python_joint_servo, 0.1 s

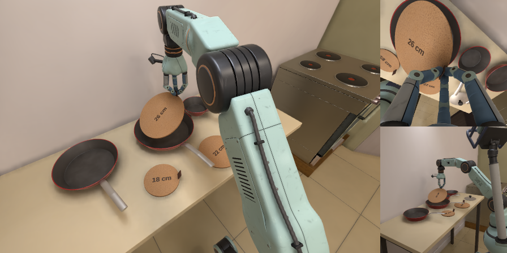R joints 15 30 52 3 86 71, 570 -143 186, 1 0 -100, 8 -100 0, 0, tips 0 -9 146, 6 4 145, -4 5 145. Torso joints 166. Base. Camera 47 162 571, 59 -42 -69, -58 -81 0
arm.servo_j([0.260, 0.532, 0.906, 0.054, 1.506, 1.234])
arm.gripper.move(0.000)
arm.move_thumb(0.000, -0.009, 0.146)
arm.move_index(0.006, 0.004, 0.145)
arm.move_middle(-0.004, 0.005, 0.145)
torso.move(0.166)
base.move(0.000, 0.000, 0.000)

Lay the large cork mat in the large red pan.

arm.servo_j([0.254, 0.523, 0.947, 0.055, 1.475, 1.242])
arm.gripper.move(0.024)
arm.move_thumb(0.000, 0.013, 0.132)
arm.move_index(-0.019, -0.012, 0.123)
arm.move_middle(0.021, -0.012, 0.122)
